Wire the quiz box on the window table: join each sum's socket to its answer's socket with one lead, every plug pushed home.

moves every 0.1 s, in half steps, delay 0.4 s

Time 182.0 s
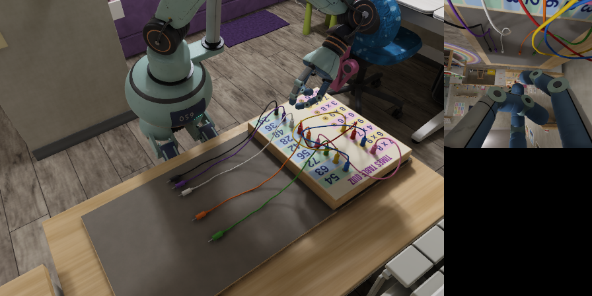C546 R536649429440566454539474412019t500528602i510505647m489506646e502565481

R419500476535462526500
R421498477537464525500
R419498476537464525500
R416502476535462526500
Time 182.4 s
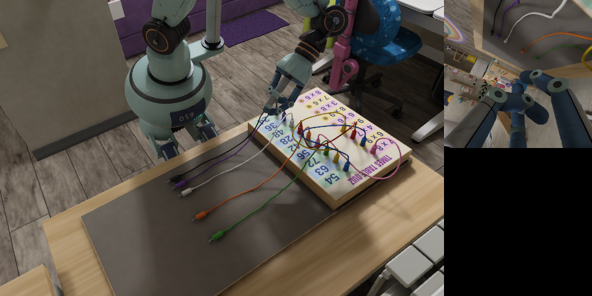C546 R517649424440566455564507424019t500528602i510505647m489506646e491557481

R418508477534462525500t500500501
R422516478535462523500
R425526478537462525500
R430538479537462525500
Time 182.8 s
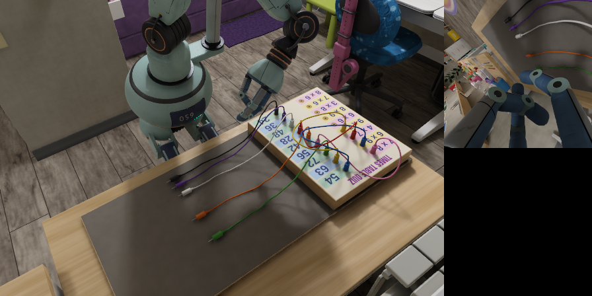C546 R499649419439567457578539451019t500528601i510505647m489506646e480553481

R435550481535462523500
R445562486535462523500t500500499
R453570488535462523500
R460578488532466521500
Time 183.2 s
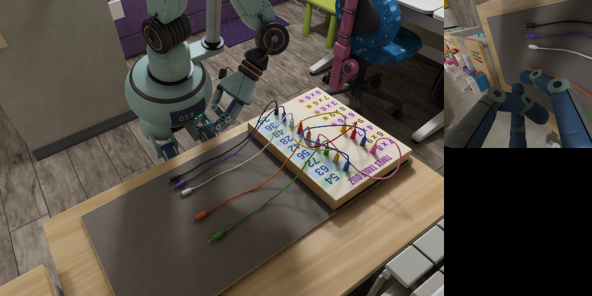C546 R483655414439568458578562487019t500528602i510505647m489506646e475551481

R462588490529470518500
R469582493518480512500
R475568495508490506500t500500501
R483548496502496501500
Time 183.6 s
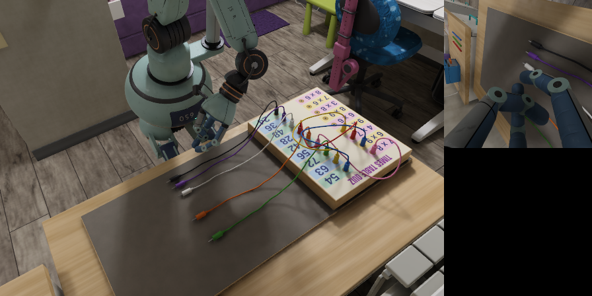C546 R472671411439568459564573526019t500528601i510505647m489506646e479556473

R488532496
R494516498
hold
Rt500500499
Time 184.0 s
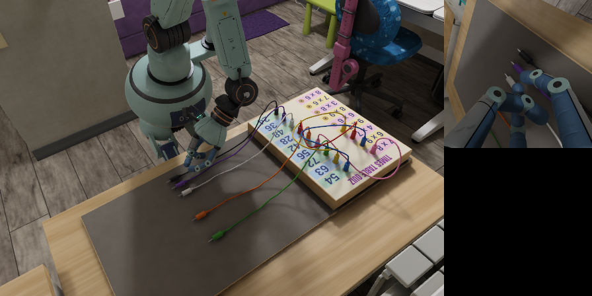C546 R466686410439568459556574538019t500528602i510505647m490506646e484564463

hold
R500502497t500500499
R494512482
R490522468501500498500t500500501
R492522475
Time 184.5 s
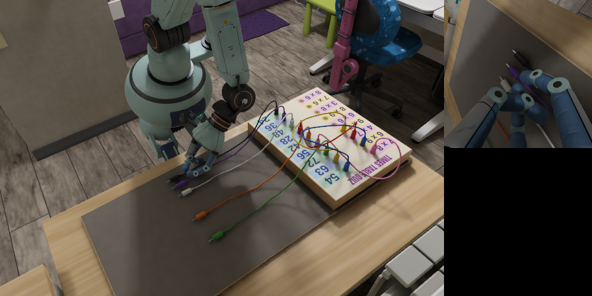C546 R465688410439568459556573538019t500528602i510505647m490506646e484565461

R498518490
R501514498
R502514501
Ri500501500
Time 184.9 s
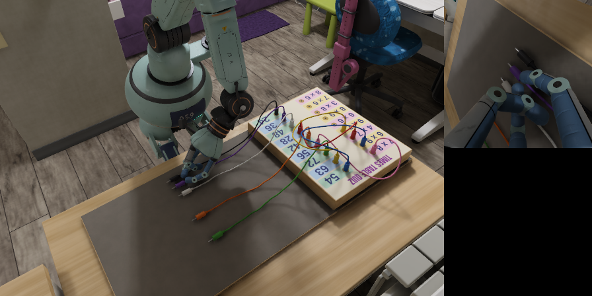C546 R463691405439569460557573539019t500528602i510505647m490506646e484568457

R497506500t500500499i500505500m501504501
Ri499508501m501507503
Ri499511502m501510503
Ri499514502m501513503
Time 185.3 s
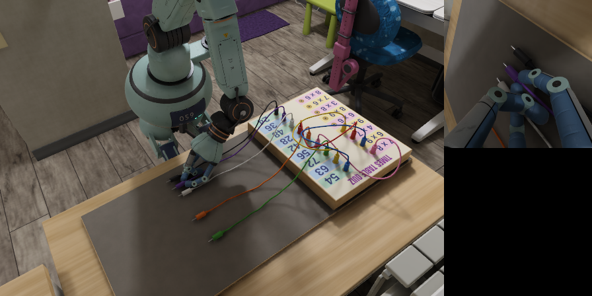C546 R464694405439568459557573538017t500528602i510502646m490503646e486570456

Ri499516502m500515503
Rt500500501i499517502m499516502
Ri488494492m512494491
Ri484491489m514492490
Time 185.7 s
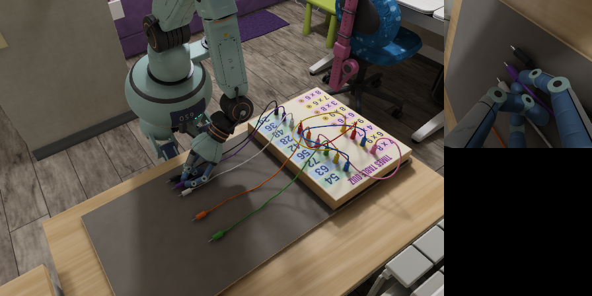C546 R464693405440568459557573538017t500528601i510504646m490504647e485569456

Ri485492490
Ri487497493m511497494
Rt500500499i488500494
Rm512499493
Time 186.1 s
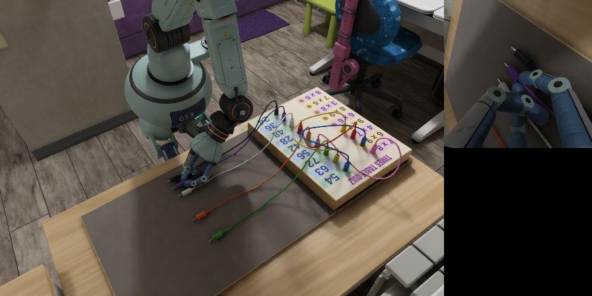C546 R464694405439568459557573538014t500528602i508502644m492502644e486570456

Rm512498493
hold
hold
hold
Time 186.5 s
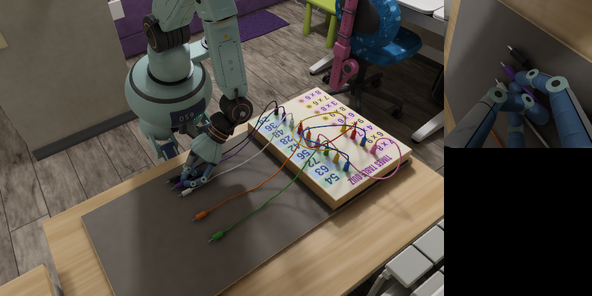C546 R463694405439569459557573538014t500528602i508500643m491500644e486570455

R506476502502500494500
R513448503507500488500
R518420507505506481500
R521402506500514477500
R522394508490526474500
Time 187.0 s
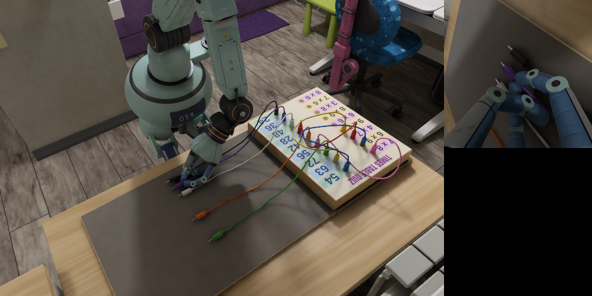C546 R464692405441570460558572539014t500528601i508500643m491500643e484568457

R526392509480538474500
R533400514475544477500
R541410516472546480500
R555424521471546482500
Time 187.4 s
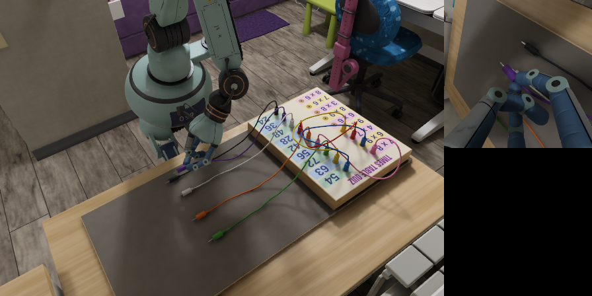C546 R469673407449579465573561531014t500528601i508500643m492500643e474554473

R565438527471546482500
R576456533472546480500
R585472535471546479500
R589488536471548479500
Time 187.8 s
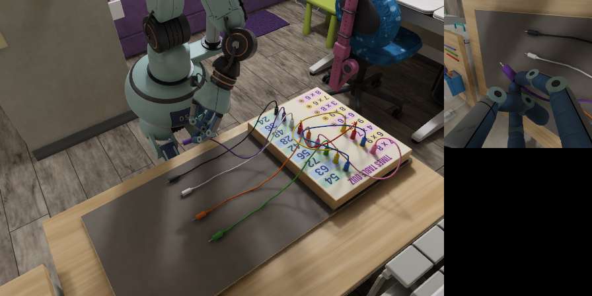C546 R478653411451579464586550493014t500528601i508500643m492500643e468548485

R591498538472546480500
R591502538472546480500
R591502540471546479500
R591502540471546479500
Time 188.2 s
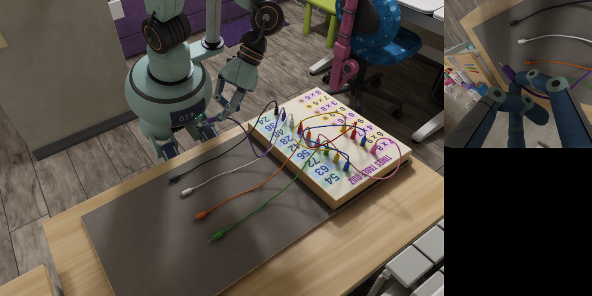C546 R496646418451579464583530454014t500528601i508500643m492500643e470548486

R592502539471546479500
R591502538471544479500
R592502539471544479500
R589502539472544477500
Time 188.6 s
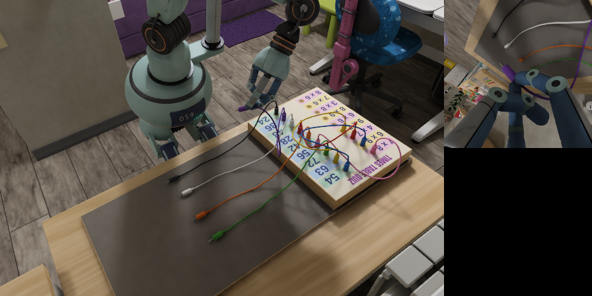C546 R516645427451579463565505424014t500528601i508500643m492500643e481552484

R589502539472544477500
R588500538471544479500
R588500538471544479500
R588502538472544477500
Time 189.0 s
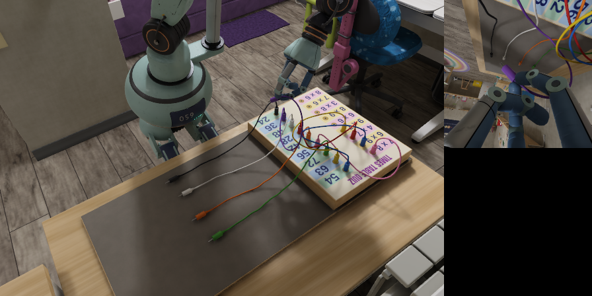C546 R536646435451579463534478409014t500528601i508500643m492500643e493558484

R589502539472544477500
R592502539471544476500
R591504538469544478500
R588512538471544479500
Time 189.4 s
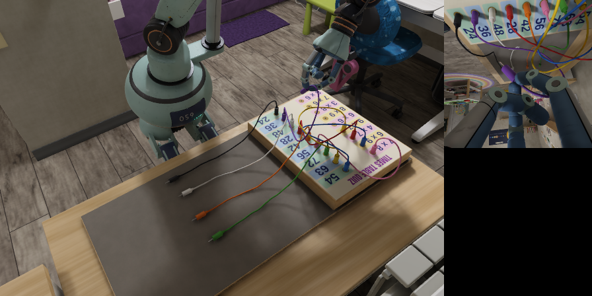C546 R555645444451578462498455411014t500528601i508500643m492500643e507567485

R586524537472542477500
R576554533474538479500
R559584525476532485500
R522596502481518498500
